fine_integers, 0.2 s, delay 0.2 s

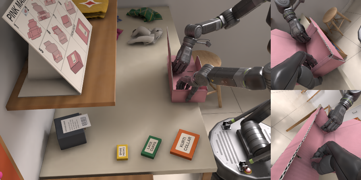R 485 -105 819, 35 -6 -93, 22 98 2, 0, tips 15 38 124, 21 52 124, 4 51 125, -12 50 121, -27 50 109. L 493 108 833, 29 6 -95, -2 100 5, 36, tips 15 -21 125, 20 -72 126, 3 -72 126, -12 -73 122, -28 -74 109. Base. Camera 784 1086 1750, -4 -75 -66, -100 7 -2
48508,-10482,81867,3120,27589,-287,0,1453,3782,12370,2066,5168,12383,435,5089,12452,-1248,4988,12136,-2674,5011,10877,49314,10842,83272,-216,28431,808,3579,1513,-2141,12459,2032,-7228,12627,336,-7212,12589,-1245,-7278,12170,-2801,-7436,10934,0,0,0

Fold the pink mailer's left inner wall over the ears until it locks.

48537,-10550,81690,3123,27587,-308,48,1598,5010,11915,2027,4607,12147,453,4715,12271,-1218,4810,12056,-2718,4976,10898,49798,11213,83122,57,28144,205,2630,1513,-2741,12459,2132,-6828,12527,354,-7010,12481,-1245,-6687,12171,-2701,-6937,10934,21,-4,0
